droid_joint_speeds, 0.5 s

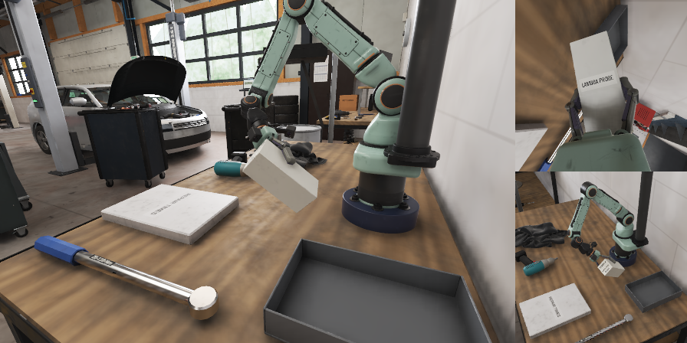R joints -2 40 4 121 -55 46 -34, 192 183 155, -60 55 -58, -67 5 74, 58. Camera 12 616 305, 44 -84 -31, -89 -46 -4

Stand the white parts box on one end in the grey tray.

[-0.29, -0.10, 0.10, 0.20, 0.10, -0.24, -0.58, 0.51]
